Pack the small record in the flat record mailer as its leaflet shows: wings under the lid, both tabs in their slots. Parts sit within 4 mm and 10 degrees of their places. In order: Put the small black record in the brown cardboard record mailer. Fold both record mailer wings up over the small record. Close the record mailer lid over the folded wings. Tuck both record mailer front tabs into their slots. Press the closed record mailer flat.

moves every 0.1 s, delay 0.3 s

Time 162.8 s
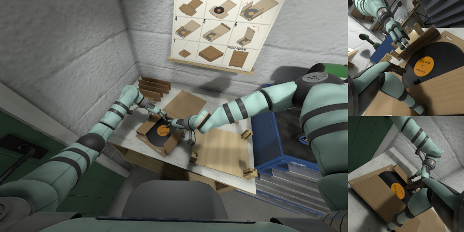C554 R499631322491599506417489555081t513489603i518588604m504589606e584549304 L473640349515599498403515520081t513511603i518412605m504411605e421600289 E501549

L501484497498500493500
L503480496499500493500t503488501
L504481495499500494500t500500499
L503493496499500496500t496513498
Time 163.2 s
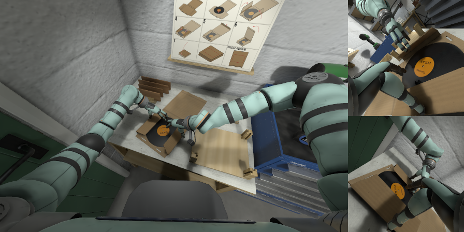C554 R499631322491599506417489555081t513489603i518588604m504589606e584549304 L473638349516599497403516520081t515505605i518412605m504411605e421600289 E501549

L502506498t496516497
L501513499t496515497
L500513499t497510497
L500507499t498507497
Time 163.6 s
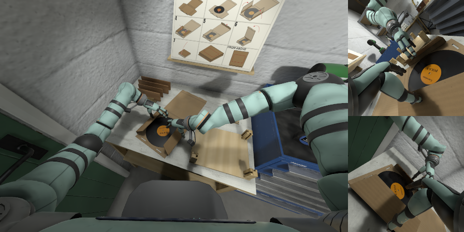C554 R499630322491599506417489555081t513489603i518588604m504589606e584549304 L474633347523597496405524520073t517497606i518412605m504411605e419600288 E501549

hold
hold
L499501499
hold
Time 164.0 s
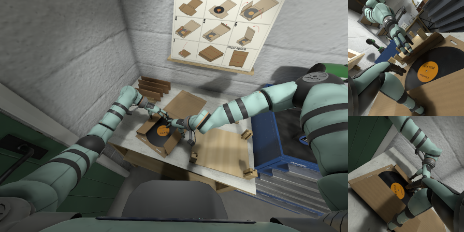C554 R498631322491599506417489555081t513489603i518588604m504589606e584549304 L475637347524597496405524520081t513511603i518412605m504411605e421601288 E501549

Lt501499500
Lt501498501
Lt501496502
Lt502494503
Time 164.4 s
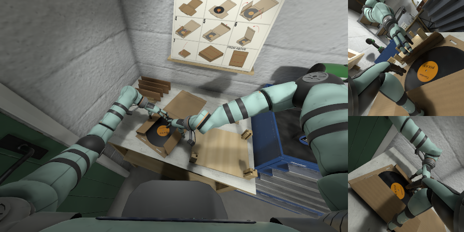C554 R498631322491599506417489555081t513489603i518588604m504589606e584549304 L475637347523597496405524520081t512514601i518412605m504411605e421601288 E501549

Lt502492503
Lt502492502
Lt502493502
hold
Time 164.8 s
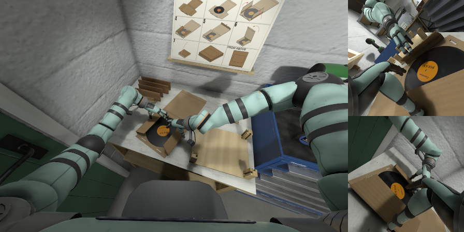C554 R498631322491599506417489555081t513489603i518588604m504589606e584549304 L475637347523597496405524520081t512513602i518412605m504411605e421601288 E501549

Lt500496501
hold
Lt499498500
Lt499499500
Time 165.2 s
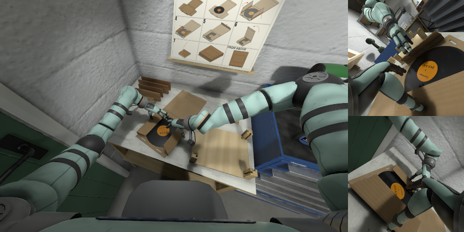C554 R499631322491599506417489555081t513489603i518588604m504589606e584549304 L475638347523597496405524520081t514507604i518412605m504411605e421601288 E501549

hold
Lt498500499
hold
Lt498500499
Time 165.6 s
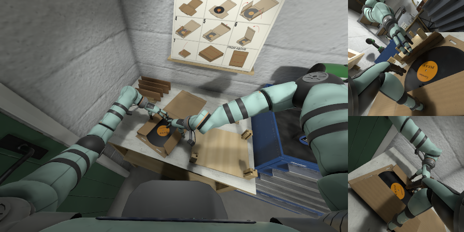C554 R499631322491599506417489555081t513489603i518588604m504589606e584549304 L475638347523597496405524520081t514506604i518412605m504411605e421601288 E501549

hold
Lt498498500
hold
hold
hold
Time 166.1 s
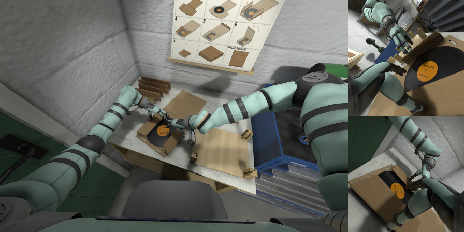C554 R499631322491599506417489555081t513489603i518588604m504589606e584549304 L475638347523597496405524519081t514506603i518412605m504411605e421601288 E501549

Lt498499500
hold
Lt497499500
hold
hold
hold
L500500499
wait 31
L497500500
L495501502
L495502503t498500500
L495503503
L495505502
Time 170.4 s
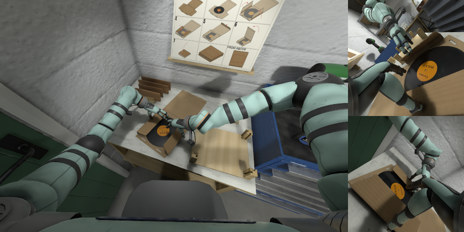C554 R498631322491599506417489555081t513489603i518588604m504589606e584549304 L474638348523597496405524519080t513504603i518412605m504411605e421601288 E501549

L496506502500500499500
hold
hold
hold
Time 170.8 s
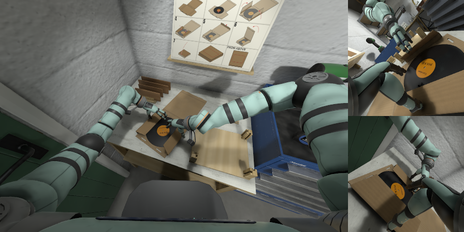C554 R498631322491599506417489555081t513489603i518588604m504589606e584549304 L472639349523597496405524519080t513504603i518412605m504411605e421600289 E501549

hold
hold
hold
hold
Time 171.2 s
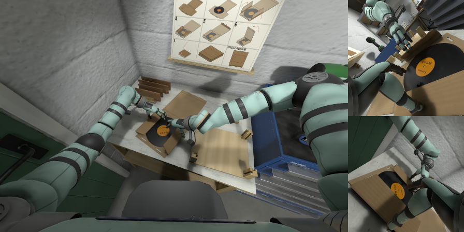C554 R498631322491599506417489555081t513489603i518588604m504589606e584549304 L472639349523597496405523519081t513506603i518412605m504411605e421600289 E501549

hold
hold
hold
Lt499499500
hold
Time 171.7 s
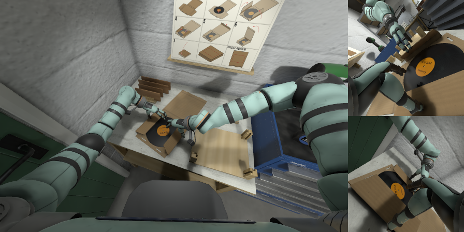C554 R498631322491599506417489555081t513489603i518588604m504589606e584549304 L472639349523597496405523519081t513506603i518412605m504411605e421600289 E501549

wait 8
Lt500499500
hold
Lt500499501
hold
hold
Lt500500499
Lt500500499
hold
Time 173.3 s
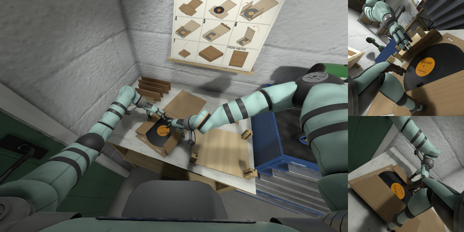C554 R498631322491599506417489555081t513489603i518588604m504589606e584549304 L472639349523597496405523519081t513506604i518412605m504411605e421600289 E501549

hold
hold
hold
hold
hold
hold
hold
hold
hold
hold
hold
hold
hold
hold
hold
Lt501500500
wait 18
L499502499
L499503499
L499503499
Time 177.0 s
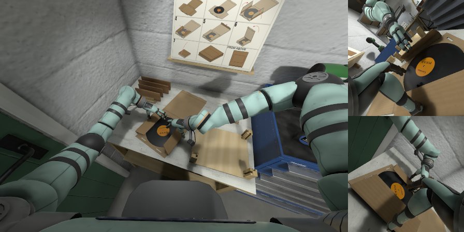C554 R498631322491599506417489555081t513489603i518588604m504589606e584549304 L472639349523597496405524519081t513506602i518412605m504411605e421600289 E501549

L499502499
L501496498
L502488497
L502480497
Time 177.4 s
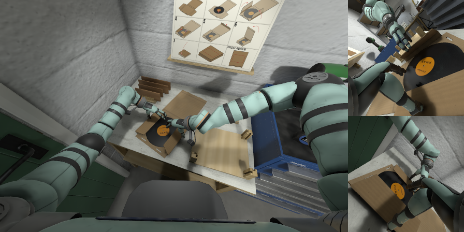C554 R498631322491599506417489555081t513489603i518588604m504589606e584549304 L471639350523597496405524519081t513506602i518412605m504411605e421600289 E501549

L501474497t500501501
L500470498500500498500t499503501
L501469498499500496500t499504500
L501480498t499502500
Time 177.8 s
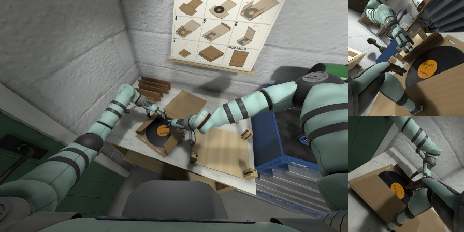C554 R499631322491599506417489555081t513489603i518588604m504589606e584549304 L472635349524597496405524519081t514506602i518412605m504411605e420599288 E501549

L500493499t500501500
hold
hold
hold
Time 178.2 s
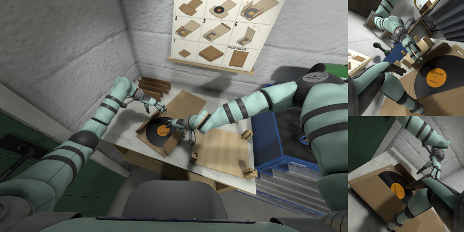C554 R499631322491599506417489555081t513489603i518588604m504589606e584549304 L472624348527596495406527519081t513510603i518412605m504411605e417597290 E501549

hold
hold
L501498498
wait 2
L500499499
